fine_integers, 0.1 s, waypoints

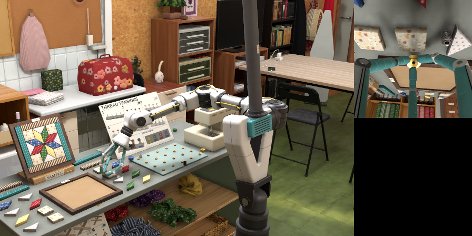R 678 263 796, 8 59 -80, -88 42 22, 16, tips 0 -13 198, 13 8 199, -13 7 199. Base. Camera -893 1388 1717, 66 -68 -32, -71 -70 1
67764,26265,79639,-13368,23067,6965,1616,0,-1274,19797,1330,786,19877,-1341,727,19858,0,0,0

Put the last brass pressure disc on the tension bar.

67281,21263,82722,-13377,23124,7000,138,0,-567,19578,207,142,19499,-226,154,19488,-20,-32,0
